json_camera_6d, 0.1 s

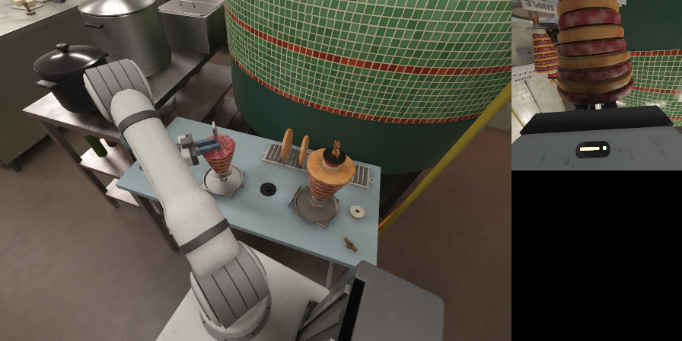R -139 -94 840, 94 -26 22, -34 -73 60, 19. Base. Head -61 50. Camera 1587, 0 -64 -77
{"arm": {"position": [-0.139, -0.094, 0.840], "rotation": [-0.004, 0.636, 0.772, -0.337, -0.727, 0.598], "gripper": 0.019}, "base": [0.000, 0.000, 0.000], "head": [-1.066, 0.881]}

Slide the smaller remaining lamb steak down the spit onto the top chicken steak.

{"arm": {"position": [-0.138, -0.090, 0.844], "rotation": [-0.013, 0.645, 0.764, -0.334, -0.723, 0.604], "gripper": 0.019}, "base": [0.000, 0.000, -0.001], "head": [-1.064, 0.881]}
